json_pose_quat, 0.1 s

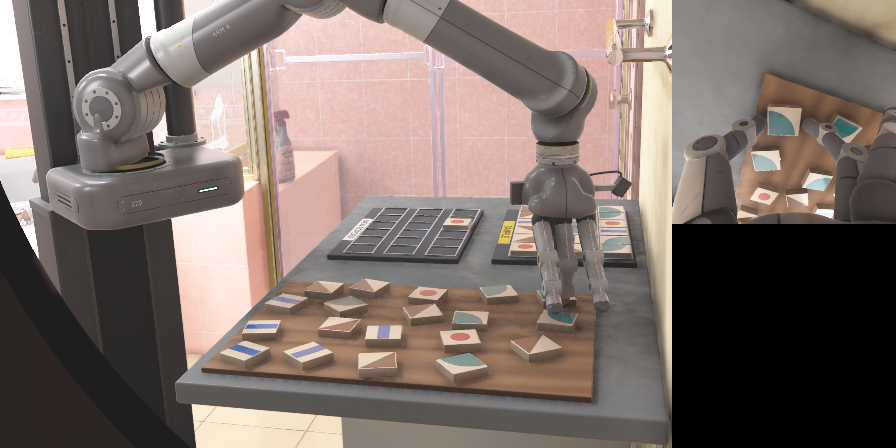R 642 398 37, 1 -1 -100, 81 -58 2, 51, tips 0 -38 176, 30 125 157, 0 36 178, -30 124 157. Base. Camera 1471 -527 472, -80 53 -26, 57 82 -6
{"arm": {"position": [0.642, 0.398, 0.037], "rotation": [0.009, 0.889, 0.458, 0.003], "gripper": 0.051, "thumb": [0.000, -0.038, 0.176], "index": [0.030, 0.125, 0.157], "middle": [0.000, 0.036, 0.178], "ring": [-0.030, 0.124, 0.157]}, "base": [0.000, 0.000, 0.000]}

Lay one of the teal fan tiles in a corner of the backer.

{"arm": {"position": [0.643, 0.398, 0.034], "thumb": [0.000, -0.039, 0.176], "middle": [0.000, 0.037, 0.178], "ring": [-0.030, 0.125, 0.157]}}
